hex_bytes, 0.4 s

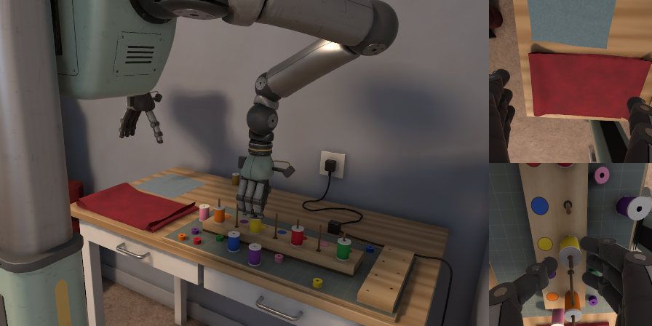R 44 398 942, -2 100 -3, -48 -4 -88, 32, tips 0 -24 145, 23 19 146, 0 26 147, -23 20 145. L -326 289 1271, 0 100 0, 85 0 -53, 126, tips 0 76 145, 23 -74 147, 0 -74 147, -23 -74 147. Base. Camera 501, 1 28 96, 100 -3 0

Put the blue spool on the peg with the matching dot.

74E9E06BA83E82448DAF880080080080081580D8007F380B80081580D800800800800800800000800800800800800800800800800800800800800800800
